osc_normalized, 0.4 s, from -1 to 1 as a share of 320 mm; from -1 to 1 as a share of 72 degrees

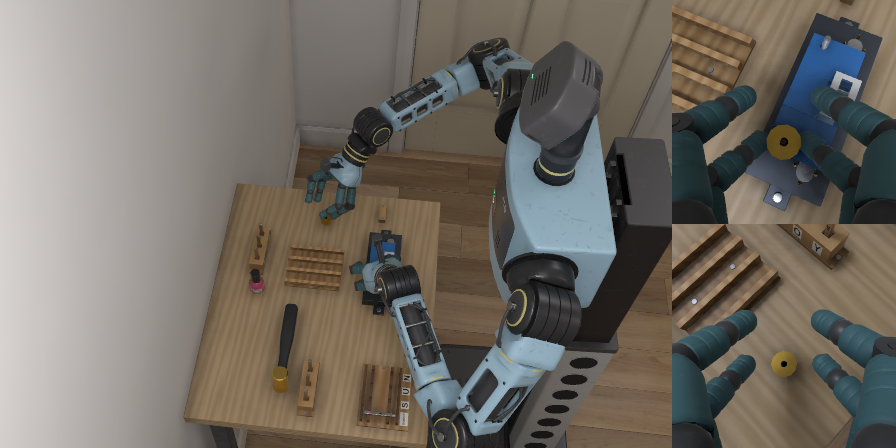R 463 -216 79, 48 43 -77, 67 -75 0, 36, tips 19 -26 131, 19 26 131, -19 30 131, -19 -30 131. L 339 -60 67, 23 -60 -77, -94 -35 0, 37, tips 19 26 131, 19 -26 131, -19 -18 130, -19 18 130. Base. Camera 357 877 1606, 4 -56 -82, -100 -7 0

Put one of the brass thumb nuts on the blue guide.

[0.000, 0.000, 0.000, 0.000, 0.000, 0.000, 0.36, 0.000, 0.000, 0.000, 0.000, 0.000, 0.000, 0.000, 0.000, 0.000, 0.000, 0.000, 0.000, -0.002, -0.002, 0.000, -0.003, 0.001, -0.075, 0.35, 0.000, 0.000, 0.000, 0.000, 0.000, 0.000, 0.000, 0.000, 0.000, 0.000, 0.000, 0.000, 0.000, 0.000, 0.000]
